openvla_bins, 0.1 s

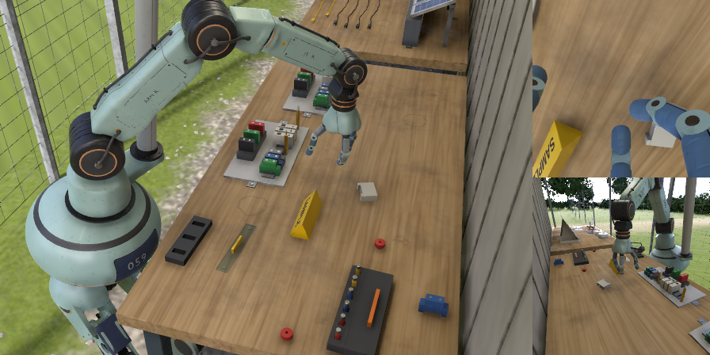R 187 -55 1484, 0 79 62, 95 20 -25, 58, tips 0 -78 148, 15 9 147, -15 8 147. Base. Camera 935, 0 -80 -60

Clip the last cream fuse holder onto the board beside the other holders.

135 133 124 128 146 142 111 128 127 127 128 128 128 128 128 128 128 128 128
